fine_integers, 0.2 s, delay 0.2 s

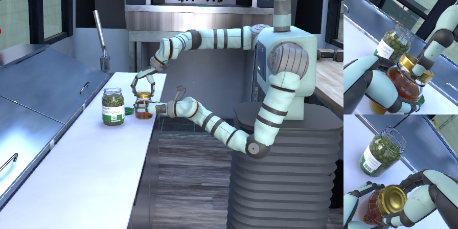R 548 43 1013, -1 1 -100, 100 -10 -1, 51, tips 12 7 104, 18 70 105, 4 69 105. L 551 40 965, 65 -74 -14, -75 -66 0, 58, tips 13 -4 104, 18 -75 105, 4 -76 105. Camera 377 1508 1434, 4 -94 -33, -100 -5 2
54771,4264,101314,-23163,-21035,6,5053,1239,654,10438,1834,7045,10524,371,6888,10510,55073,4020,96477,18573,-8390,16065,5829,1286,-443,10409,1848,-7494,10501,383,-7569,10511

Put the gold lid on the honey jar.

54669,4225,101155,-27933,-14206,163,3545,1549,3412,9887,1718,5241,10257,391,5994,10354,55067,4108,96468,19276,-7626,16658,4368,1416,-3960,9804,1678,-4920,10192,368,-6190,10307
